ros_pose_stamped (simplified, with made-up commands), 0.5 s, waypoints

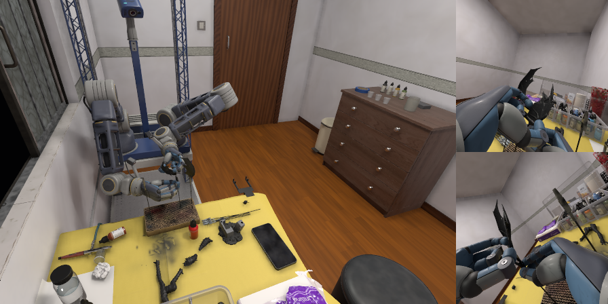R 760 71 854, -12 99 0, 99 12 1, 1, tips 12 30 104, 19 44 106, 4 44 104, -10 40 102. L 753 51 904, 82 -48 -32, -57 -76 -31, 18, tips 14 -18 91, 14 -60 92, 5 -38 53, -8 -36 47. Camera 1423 0 1393, -79 31 -52, 33 94 4
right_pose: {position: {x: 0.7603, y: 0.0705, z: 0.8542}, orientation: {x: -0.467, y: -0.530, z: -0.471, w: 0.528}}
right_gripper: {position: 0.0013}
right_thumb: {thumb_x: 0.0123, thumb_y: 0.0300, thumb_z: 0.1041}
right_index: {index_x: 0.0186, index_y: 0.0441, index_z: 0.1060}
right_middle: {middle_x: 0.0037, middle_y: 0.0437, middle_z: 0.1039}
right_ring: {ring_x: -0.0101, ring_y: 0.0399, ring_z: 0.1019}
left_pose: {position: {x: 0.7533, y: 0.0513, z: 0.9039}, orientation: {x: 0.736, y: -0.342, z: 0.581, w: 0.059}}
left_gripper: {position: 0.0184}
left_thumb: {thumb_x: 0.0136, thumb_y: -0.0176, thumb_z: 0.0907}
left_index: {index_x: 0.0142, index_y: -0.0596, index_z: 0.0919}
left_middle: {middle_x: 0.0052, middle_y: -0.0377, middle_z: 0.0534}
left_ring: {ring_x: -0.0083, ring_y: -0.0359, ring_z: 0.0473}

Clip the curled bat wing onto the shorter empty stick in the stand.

right_pose: {position: {x: 0.7602, y: 0.0705, z: 0.8543}, orientation: {x: -0.467, y: -0.530, z: -0.471, w: 0.528}}
right_gripper: {position: 0.0000}
right_thumb: {thumb_x: 0.0144, thumb_y: 0.0407, thumb_z: 0.1006}
right_index: {index_x: 0.0168, index_y: 0.0348, index_z: 0.1022}
right_middle: {middle_x: 0.0036, middle_y: 0.0434, middle_z: 0.1033}
right_ring: {ring_x: -0.0098, ring_y: 0.0384, ring_z: 0.1013}
left_pose: {position: {x: 0.7546, y: 0.0519, z: 0.8959}, orientation: {x: 0.736, y: -0.342, z: 0.581, w: 0.059}}
left_gripper: {position: 0.0036}
left_thumb: {thumb_x: 0.0134, thumb_y: -0.0198, thumb_z: 0.0896}
left_index: {index_x: 0.0142, index_y: -0.0551, index_z: 0.0900}
left_middle: {middle_x: 0.0052, middle_y: -0.0377, middle_z: 0.0533}
left_ring: {ring_x: -0.0083, ring_y: -0.0359, ring_z: 0.0472}
